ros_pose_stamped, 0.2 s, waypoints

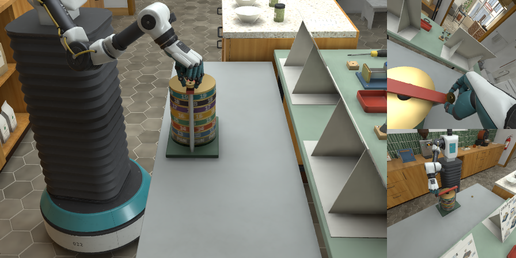R 576 -403 269, 0 0 -100, 99 -15 0, 11, tips 14 29 124, 15 66 126, 7 44 66, -9 40 58, -21 39 53. Base. Camera 831 -1593 878, -17 83 -54, 98 19 -2
pose: {position: {x: 0.5755, y: -0.4029, z: 0.2688}, orientation: {x: -0.758, y: -0.652, z: 0.002, w: 0.001}}
gripper: {position: 0.0111}
thumb: {thumb_x: 0.0144, thumb_y: 0.0287, thumb_z: 0.1237}
index: {index_x: 0.0155, index_y: 0.0656, index_z: 0.1256}
middle: {middle_x: 0.0065, middle_y: 0.0438, middle_z: 0.0655}
ring: {ring_x: -0.0093, ring_y: 0.0398, ring_z: 0.0581}
little: {little_x: -0.0209, little_y: 0.0392, little_z: 0.0530}
base: {forward: 0.0000, left: 0.0000, turn_left: 0.000}

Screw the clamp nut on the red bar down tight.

pose: {position: {x: 0.5747, y: -0.4022, z: 0.2698}, orientation: {x: -0.906, y: -0.422, z: 0.002, w: 0.002}}
gripper: {position: 0.0000}
thumb: {thumb_x: 0.0169, thumb_y: 0.0393, thumb_z: 0.1209}
index: {index_x: 0.0174, index_y: 0.0508, index_z: 0.1214}
middle: {middle_x: 0.0065, middle_y: 0.0438, middle_z: 0.0635}
ring: {ring_x: -0.0104, ring_y: 0.0409, ring_z: 0.0568}
little: {little_x: -0.0209, little_y: 0.0402, little_z: 0.0516}
base: {forward: -0.0002, left: 0.0003, turn_left: 0.000}
